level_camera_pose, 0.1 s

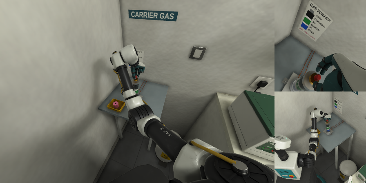R -5 390 593, 0 100 0, 42 0 91, 25, tips 16 27 124, 25 67 125, 6 67 125, -10 42 59, -22 40 54. Base. Head -25 40. Camera 618, 1 67 74, 100 -1 0
R499598398500600500542500591025t500500500i500500500m500500500r500500500l500500500 B500500500 E500500

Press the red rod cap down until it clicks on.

R498594398500600500542500591023i499499501m500500501r500499504l501499503 E501500
